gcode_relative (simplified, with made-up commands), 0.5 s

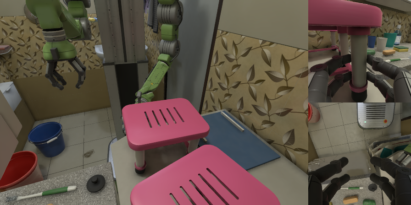R 335 -203 232, 0 0 -100, 0 100 0, 39, tips 18 -28 147, 18 27 146, -18 27 146, -18 -27 146. L 452 0 80, 95 -31 0, -31 -95 2, 20, tips 19 17 145, 18 -20 146, -18 -19 145, -18 17 145. Base. Camera 901 2 487, -82 15 -55, 18 98 -1

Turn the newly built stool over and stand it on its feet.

T1 G91 G1 X-0.3 Y-0.1 Z0.1 A0.0 B0.0 C0.0 S39.9
T2 G91 G1 X-1.1 Y0.0 Z-11.4 A0.4 B-0.2 C0.0 S5.3
T2 M100 (thumb) 0.2 1.2 0.1
T2 M100 (index) 0.0 1.1 -2.8
